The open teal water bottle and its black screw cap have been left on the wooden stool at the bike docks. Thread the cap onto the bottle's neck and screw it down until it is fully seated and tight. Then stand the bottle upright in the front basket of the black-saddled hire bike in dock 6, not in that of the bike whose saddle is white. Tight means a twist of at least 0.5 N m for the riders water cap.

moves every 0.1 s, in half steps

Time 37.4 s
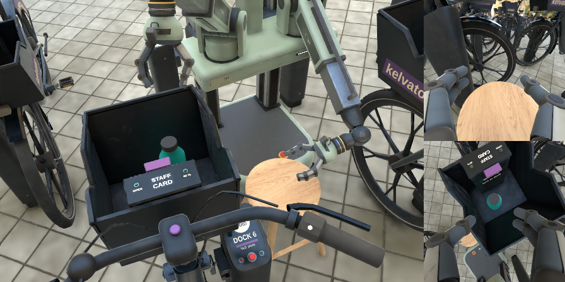C547 R464635423493591460401499516066t500458645i512541646m488541647e474595465 L556758452407526475475500597092t500555645i512446647m488446647e606730488

hold
hold
hold
R502498500
hold
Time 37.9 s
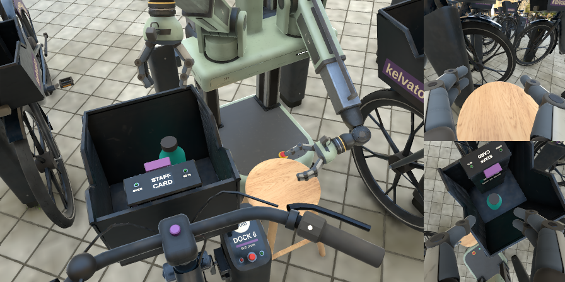C547 R464635423493591460401499516066t500458645i512541646m488541647e474595465 L556758452407526475475500597092t500555645i512446647m488446647e606730488

hold
hold
hold
hold
hold
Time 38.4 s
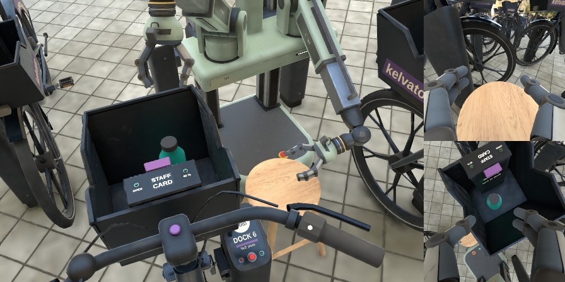C547 R465635423493591460401499516066t500458645i512541646m488541647e474595465 L556758452407526475475500597092t500555645i512446647m488446647e606730488

done
